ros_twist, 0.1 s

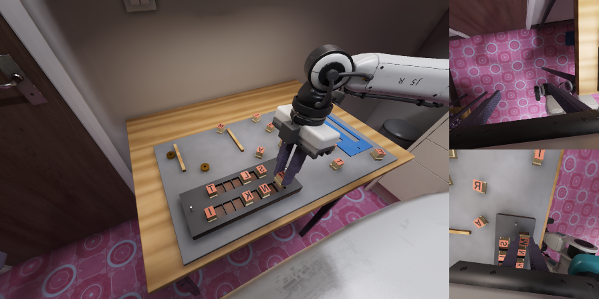R 318 -281 81, -9 11 -99, -100 1 9, 23. L 350 330 140, 0 0 -100, 0 -100 0, 128. Base. Head -25 47. Camera 142 -34 461, 62 -29 -73, -42 -91 0

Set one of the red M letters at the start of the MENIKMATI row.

right_twist: {linear: {x: -0.003, y: 0.008, z: -0.036}, angular: {x: 0.00, y: 0.00, z: 0.00}}
right_gripper: {position: 0.000}
left_twist: {linear: {x: 0.000, y: 0.000, z: 0.000}, angular: {x: 0.00, y: 0.00, z: 0.00}}
left_gripper: {position: 0.128}
cmd_vel: {linear: {x: 0.000, y: 0.000}, angular: {z: 0.00}}
head: {pan: 0.00, tilt: 0.00}
